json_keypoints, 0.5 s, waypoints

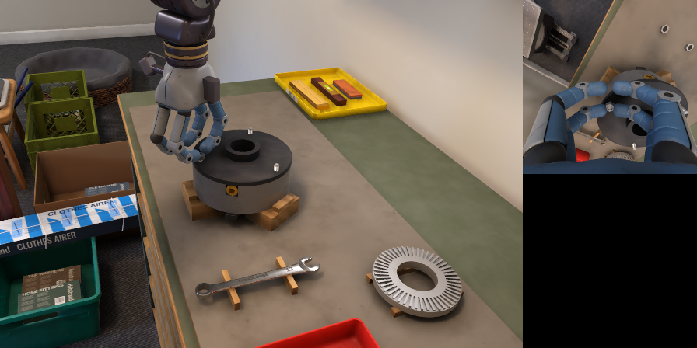R 743 225 106, 0 0 -100, 81 59 0, 6, tips 18 -10 131, 18 12 130, -18 12 130, -18 -13 131. Base. Camera 617 -377 483, 31 77 -56, 94 -35 4
{"arm": {"points": [743.5, 225.2, 226.1, 732.3, 217.4, 106.1, 753.5, 232.7, 106.0], "thumb": [18.4, -10.5, 130.6], "index": [18.4, 11.7, 130.5], "middle": [-18.4, 11.9, 130.5], "ring": [-18.4, -12.6, 130.9]}, "base": [0.0, 0.0, 0.000]}

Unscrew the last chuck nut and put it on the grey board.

{"arm": {"points": [744.8, 226.0, 225.5, 735.6, 220.8, 105.5, 752.8, 231.1, 105.4], "thumb": [18.4, -3.9, 130.7], "index": [18.4, 4.2, 130.5], "middle": [-18.4, 10.5, 130.8], "ring": [-18.4, -12.6, 129.9]}}
